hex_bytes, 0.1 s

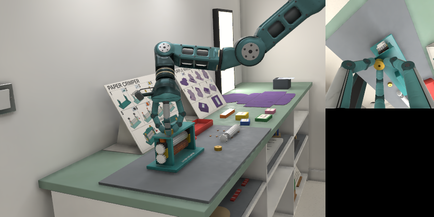R -1 274 1054, 0 100 0, 6 0 100, 23, tips 0 -22 151, 16 9 151, -17 10 151. Base. Camera 1277, -1 19 98, 100 7 0

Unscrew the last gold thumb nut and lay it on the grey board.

8007FB7C2800800800F2B800800800800800800800800800800800800
